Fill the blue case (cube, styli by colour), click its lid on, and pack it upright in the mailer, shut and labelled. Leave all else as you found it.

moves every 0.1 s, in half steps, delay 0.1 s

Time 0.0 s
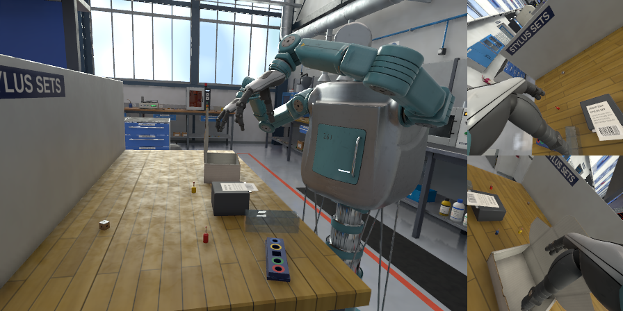C513 R499537553500600500416500446096t515488623i521606624m504606625e548533616 L517516445500600500584500554096t515512623i521394624m504394625e586484405

hold
B501501497
B502504490
B504507479
B506510468
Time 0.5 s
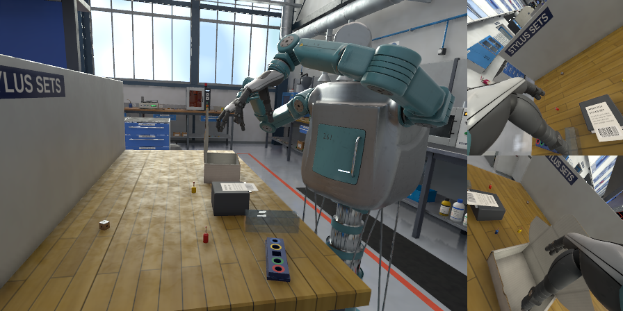C513 R500537554500600500414500448096t515488623i521606624m504606625e550533616 L516516446500600500586500552096t515512623i521394624m504394625e585484405

B508514459
B510517450
B512519443
B513521436
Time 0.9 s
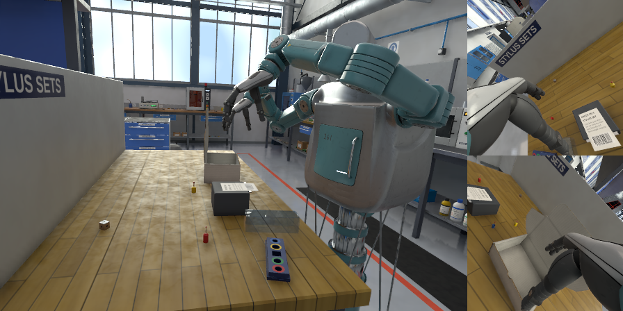C513 R508537563500600500408500460096t515488623i521606624m504606625e563533617 L508516454500600500592500540096t515512623i521394624m504394625e573484404

B514523430
B515525426
B516525424
B517525423
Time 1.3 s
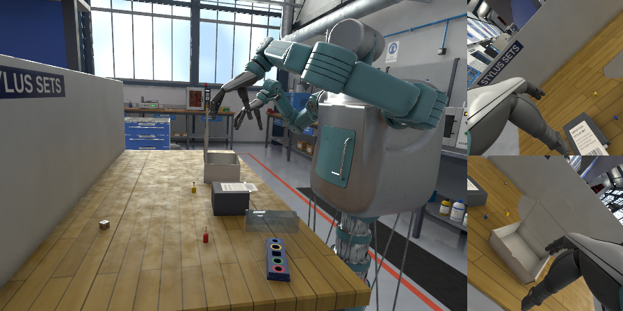C513 R522537574500600500402500481096t515488623i521606624m504606625e587533615 L499516468500600500598500519096t515512623i521394624m504394625e551484405

B517525422
B516525424
B515524427
B514523431
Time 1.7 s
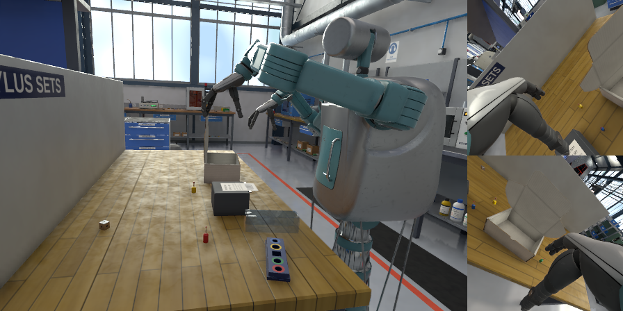C513 R539537583500600500400500505096t515488623i521606624m504606625e613533607 L492516485500600500600500495096t515512623i521394624m504394625e528484411

B513521437
B511519444
B509516452
B508513461
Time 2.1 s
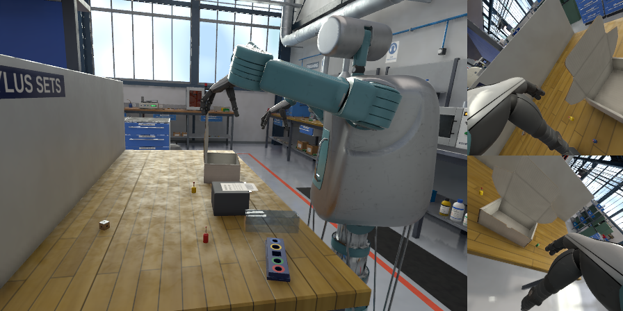C513 R554537586500600500403500524096t515488623i521606624m504606625e632533596 L489516499500600500597500476096t515512623i521394624m504394625e510484421

B506510470
B504506480
B502503491
hold
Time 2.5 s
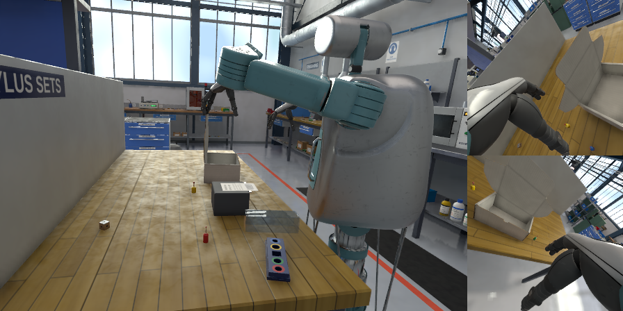C513 R561537587500600500405500532096t515488623i521606624m504606625e641533589 L489516506500600500595500468096t515512623i521394624m504394625e502484427

hold
hold
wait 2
Li499500500m500510500
Li497500500m500534493
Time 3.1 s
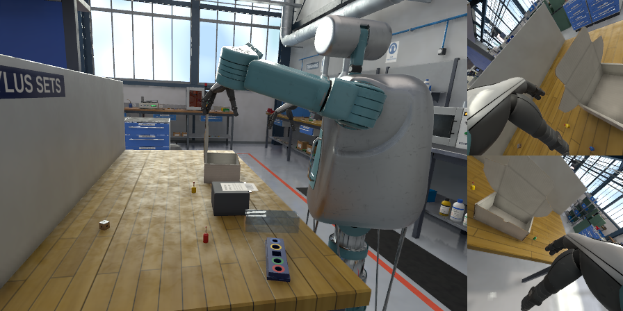C513 R561537587500600500405500532096t515488623i521606624m504606625e640533589 L489516506500600500595500469096t515512623i521394624m504394625e502484427

Li495500500m501555471
Li495500500m502549457
Lm502527462
Lm501508479
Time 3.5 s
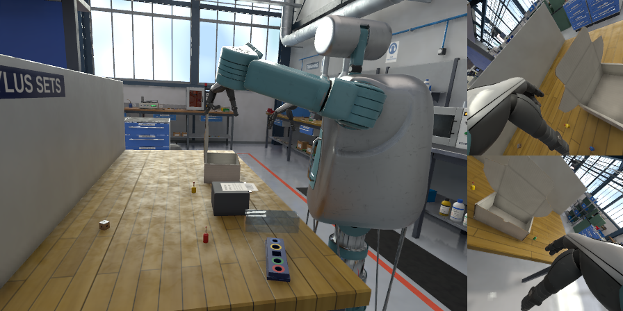C513 R561537587500600500405500532096t515488623i521606624m504606625e640533589 L489516506500600500595500469072t515512623i516395624m506455585e502484427

Lm500503492
Lm500500494
hold
L495504492t500495502i500510502
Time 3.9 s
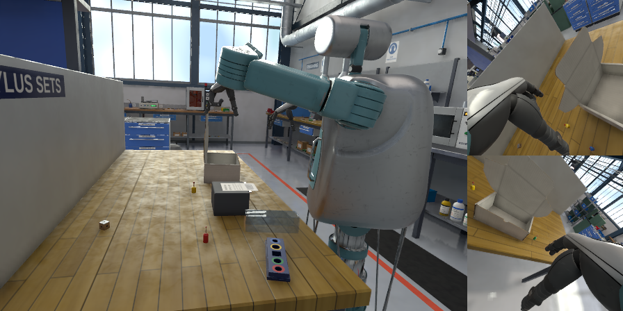C513 R561537587500600500405500532096t515488623i521606624m504606625e640533589 L489516506500600500595500469071t515512623i515395624m506457576e502484427

L482514480t500490502i500516502
L466526461500502500500t500489501i500516501
L452538442t500488500i500511500
L443546429500502500500t500490500i500511500
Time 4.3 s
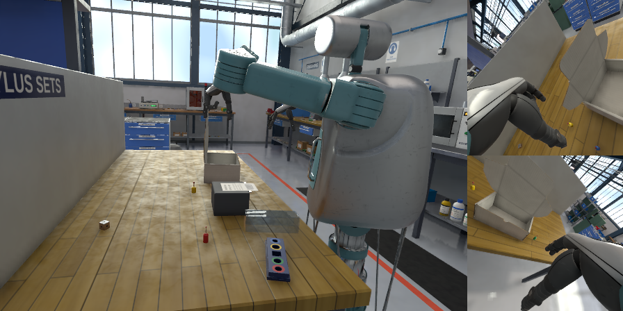C513 R561537587500600500405500532096t515488623i521606624m504606625e640533589 L484520500500600500595500468053t516502625i515411626m506456574e500487422

L436550426500504500500t500489500i500512500
L436550426t500489500i500511500e497530414
L436550424500504500500t500490500i500505500
L436548424t500491500i500505500
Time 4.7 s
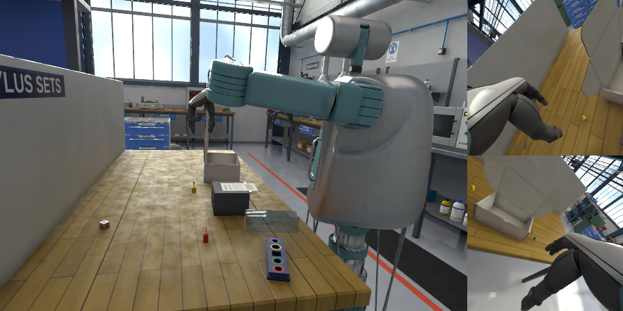C513 R561537587500600500405500532096t515488623i521606624m504606625e640533589 L470532482500600500594500465031t515487625i515425626m506456574e499496401

L436550424500502500500t499500500i500502500
L434550424500502500500t500494499i501512498m500500499
L436550424500504500500t500500499i500501500m500500501
L436550426t500495500m500500501
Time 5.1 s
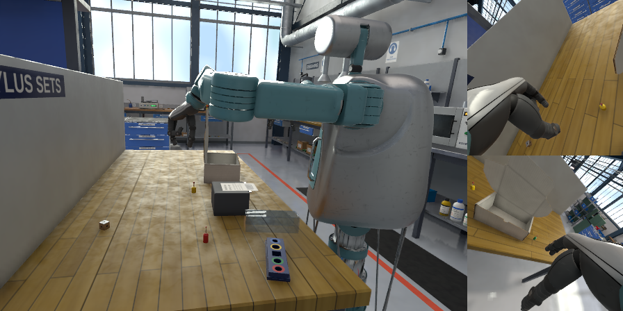C513 R561537587500600500405500532096t515488623i521606624m504606625e640533589 L458541467500600500593500463023t515482624i516432625m506456573e501501390

L436550424500502500500t500492499i500504499m500501500
L434550424500504500500t501481496i502517495m500500497e516516460
L434548424t500501500i499499500m501500500
L436548424500502502500t500505501i499492501m500500501
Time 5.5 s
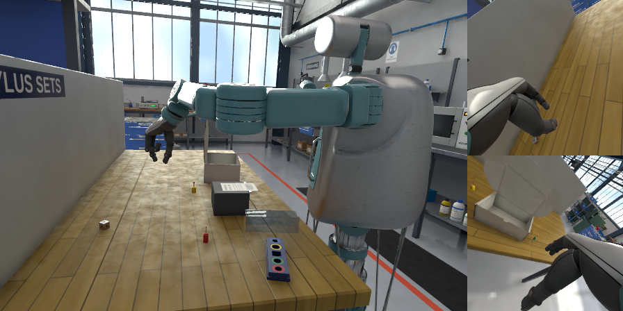C513 R561537587500600500405500532096t515488623i521606624m504606625e640533589 L444552451501600500592499461007t516470622i517440623m506457573e505507380

L436550424500502502500
L436550426500504500500i500495501
L436550426
L438550426500502500500
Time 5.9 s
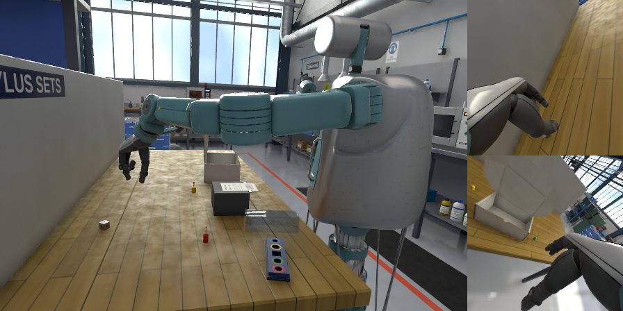C513 R561537587500600500405500532096t515488623i521606624m504606625e640533589 L429564433501600500591499459021t515478624i516428625m506457574e507512376

L441548428500502502500
L448540439500504502500
L459530456
L475518470
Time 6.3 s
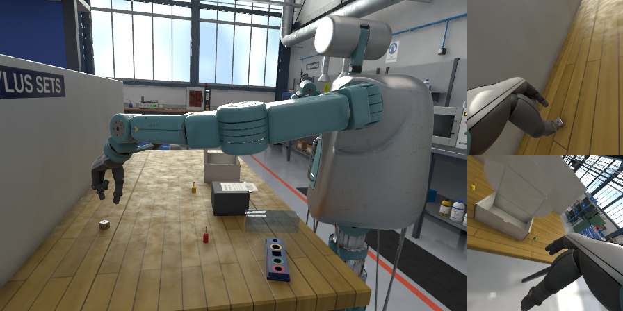C513 R561537587500600500405500532096t515488623i521606624m504606625e640533589 L419573419501600501590500457021t515479624i516427626m506457574e506516380

L489508487
hold
hold
hold
hold
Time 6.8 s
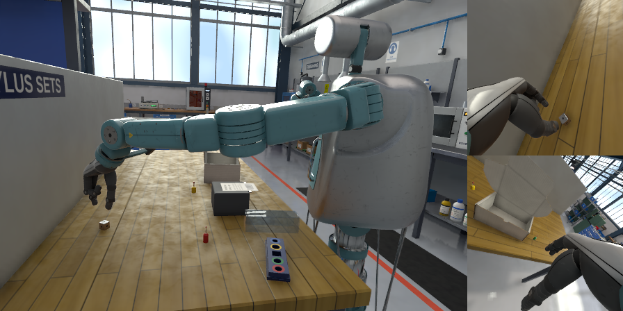C513 R561537587500600500405500532096t515488623i521606624m504606625e640533589 L417574418500600500590500457021t515479624i516427626m506457574e505517381

L502518504500498500500e500500502
L505538506
L503550506500498500500
L500552504
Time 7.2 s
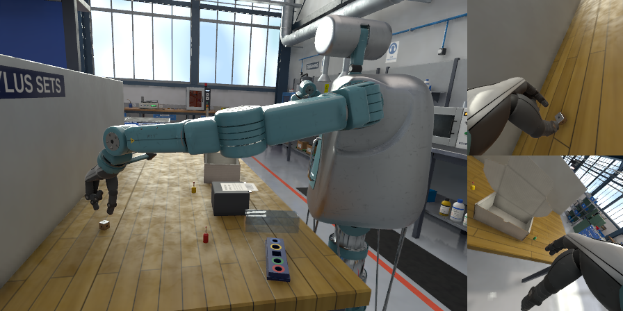C513 R561537587500600500405500532096t515488623i521606624m504606625e640532589 L418580419500600500591500458021t515479624i516427626m506457574e505519382

L500544502
L500532500
L500516498
L500506500
